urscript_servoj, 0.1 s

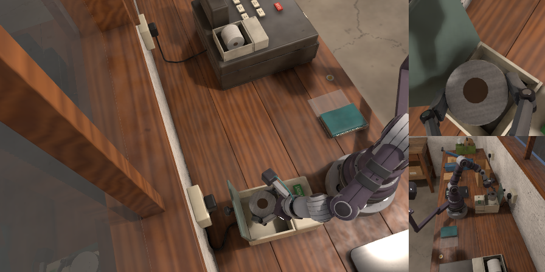R joints -59 19 12 117 39 25 47, 210 200 152, 55 0 -84, 0 -100 0, 66. Camera 173 380 878, 31 -35 -89, -88 -46 -12
servoj([-1.0367, 0.3313, 0.2012, 2.0463, 0.6764, 0.4395, 0.8201])
rq_move(73)

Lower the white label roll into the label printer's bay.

servoj([-1.0351, 0.3474, 0.2022, 2.0545, 0.6710, 0.4188, 0.8331])
rq_move(84)
